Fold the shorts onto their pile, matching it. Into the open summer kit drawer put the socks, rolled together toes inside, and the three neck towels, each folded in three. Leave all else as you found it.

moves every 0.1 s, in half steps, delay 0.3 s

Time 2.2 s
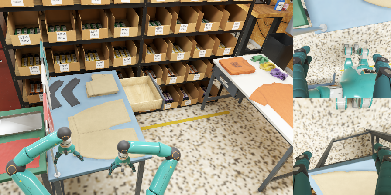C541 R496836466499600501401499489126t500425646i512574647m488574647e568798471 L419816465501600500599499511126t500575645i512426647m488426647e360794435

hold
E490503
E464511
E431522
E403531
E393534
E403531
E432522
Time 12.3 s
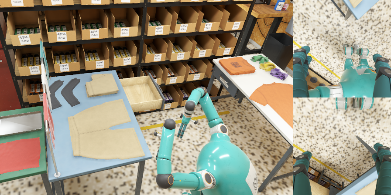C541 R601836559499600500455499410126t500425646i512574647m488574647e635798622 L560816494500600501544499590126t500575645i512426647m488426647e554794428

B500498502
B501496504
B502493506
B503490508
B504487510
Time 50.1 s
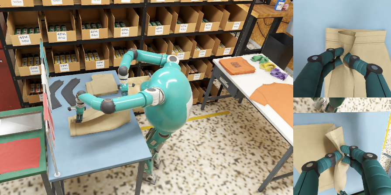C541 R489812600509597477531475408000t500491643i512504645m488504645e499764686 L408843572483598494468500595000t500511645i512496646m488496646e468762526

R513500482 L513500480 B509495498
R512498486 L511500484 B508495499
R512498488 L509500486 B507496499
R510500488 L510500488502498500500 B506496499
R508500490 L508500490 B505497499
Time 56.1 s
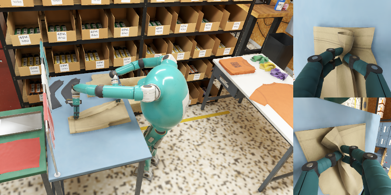C541 R474860652524564428521424439000t500491643i512504646m488505645e522816736 L398862597506581442470557576000t500511644i512496646m488496646e449785589

R511452474508500502500 L507478480508502506500
R509450474508500502500 L505476480508502506500
R509452476508500502500 L507476480510500506500
R511456470510500504500 L507476478510500506500
R513462465510500504500e474464489 L507480476510502504500
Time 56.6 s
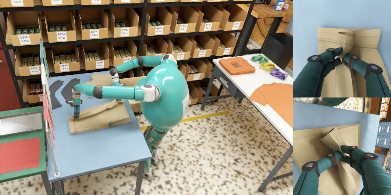C541 R476850646523570432522428434000t500491643i512504646m488505645e517809736 L400857593501585447468550580000t500511644i512496646m488496646e448777575

R513464463510500504500 L507480476508502502500
R511464466510500504500 L507480476508500502500
R513464465510500504500 L509480476510500504500
R513464463512500504500 L509480476510500504500
R513464463512500504500 L509478476508502502500
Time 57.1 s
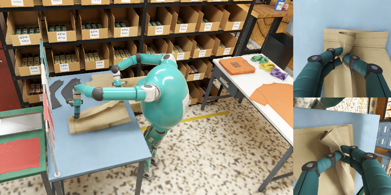C541 R479839637521577439524436427000t500491643i512504645m488505645e510800732 L401851588497589455467542585000t500511644i512496646m488496646e450770562

R511466464510500504500 L507480478508502502500
R513472463510500504500 L507484478510500504500
R512476461510500504500 L507488480510500504500
R512478461510500504500 L507490480508500502500
R512478461510500504500 L507492480508502502500
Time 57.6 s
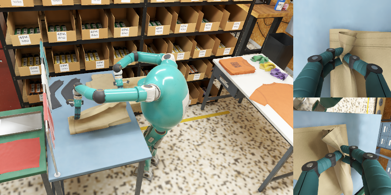C541 R481830629518583447526444422000t500491643i512504645m488505645e504792726 L403846582495592461467535588000t500511644i512496646m488496646e453766552

R512478461508500504500 L507490480508502502500
R512478461508500504500 L507490480508500504500
R514480461510500504500 L507492480510500504500
R514482459510500504500 L507492480510500502500
R514486453512500504500 L507492478508500502500
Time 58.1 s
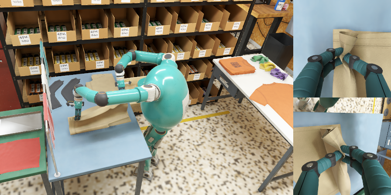C541 R485824617515588455528453416000t500491643i512504645m488505645e497783713 L405843576492595470467526591000t500511644i512496646m488496646e458762541

R516492449514500505500 L509492476508502502500
R518494447514500505500e489460428 L509492474510502504500
R518496449514500505500 L509494476510500504500
R511498468 L505496484
hold
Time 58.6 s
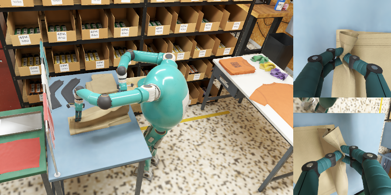C541 R489820605512593466530464412000t500491643i512504645m488505645e493773697 L407841570489597478467517593000t500511644i512496646m488496646e464760532

R498498502500500500500 L500500502
R500498502
hold
hold
hold
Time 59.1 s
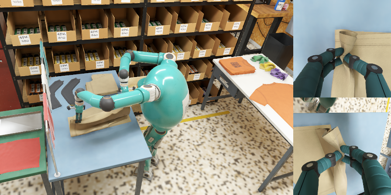C541 R491820600510595471530469410000t500491643i512504645m488505645e492771691 L408840568488597481467514593000t500511644i512496646m488496646e466759529

hold
hold
hold
hold
hold
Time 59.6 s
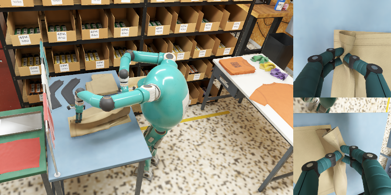C541 R491820600510595471530469410000t500491643i512504645m488505645e492771691 L408840568488597481467514593000t500511644i512496646m488496646e466759529

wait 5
R500490496
R500480492 L500498498
R500476490 L500496498
R500478492
R500478492 L500498500
R500478490 L500496500
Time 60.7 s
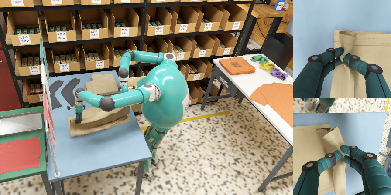C541 R491816598510595471530469410000t500491643i512504645m488505645e493769689 L408840567488597481467514593000t500511644i512496646m488496646e467759529

R498478490500498502500 L500496498500502500500
R498480492
R500486496 L500498500
hold
hold
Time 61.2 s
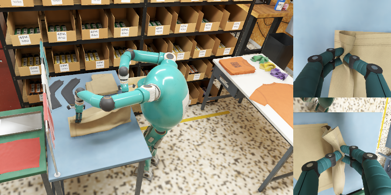C541 R491811596510595471531469410000t500491643i512504645m488505645e493766687 L408839567488597481467514594000t500511644i512496646m488496646e467759529

R500500500 L500500500
hold
hold
hold
hold
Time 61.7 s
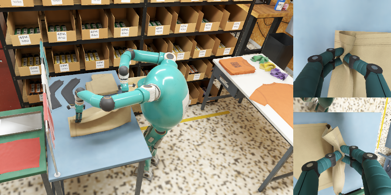C541 R491810596510595471531469410000t500491643i512504645m488505645e493765686 L408839567488597481467514594000t500511644i512496646m488496646e467759529

hold
hold
hold
hold
hold
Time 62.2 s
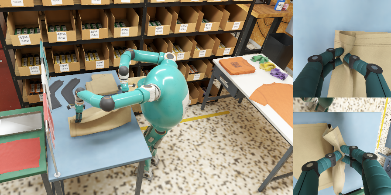C541 R491810596510595471531469410000t500491643i512504645m488505645e493765686 L408839567488597481467514594000t500511644i512496646m488496646e467759529

hold
hold
R497510516496500498500 L498504508498500498500
R493518532492502496500 L495508516496498498500
R492522540490502496500 L493510522496498498500
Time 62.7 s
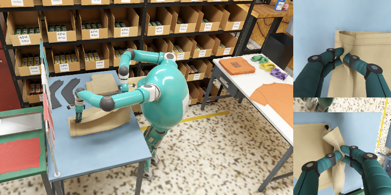C541 R491810596510595471531469410000t500491643i512504645m488505645e493765686 L408839567488597481467514594000t500511644i512496646m488496646e467759529

R492522540490500496500 L493508522496500498500
R491524538490500496500 L495508520494500498500e481500527
R492524540490500496500 L495510520492500498500
R490524542490500496500 L493508520492498498500
R490522542490500494500 L493508520492498498500
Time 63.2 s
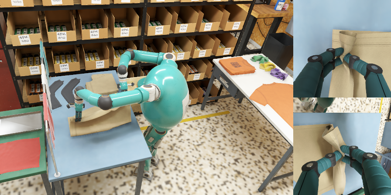C541 R488816605513592463529461413000t500491643i512504645m488505645e493774700 L407841572490597477467519593000t500511644i512496646m488496646e462760535

R490524540488500494500e518532553 L493508520492500496500
R490526540488500496500 L493510520490500496500
R490528538490500496500 L493510520490500498500
R491530534490500496500 L495512518492500498500
R491530530488500496500 L495512516492498498500
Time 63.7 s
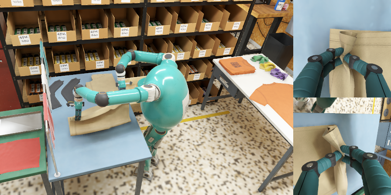C541 R486822616516587453527451418000t500491643i512504645m488505645e497784714 L405844578493595469467527590000t500511644i512496646m488496646e457762544

R489530530488500496500 L495512516490498496500
R489532530490500496500 L493512518490500496500
R491532532490500496500 L493510518492500498500
R491532530490500496500 L495510518492500498500
R491530530490500496500 L495512516492500496500
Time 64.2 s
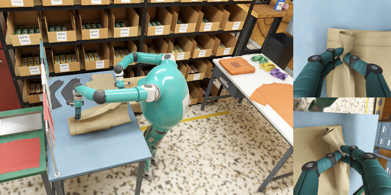C541 R483831625519581444526441423000t500491643i512504645m488505645e504794724 L404847582496592461467535587000t500511644i512496646m488496646e453766553

R491534528488500496500 L493514516490498496500
R491538528488500496500 L493518518488498496500
R493540528488500496500 L493518518488500496500
R493538526488500496500 L493518518488500498500
R493538526490500496500 L493518516488500498500
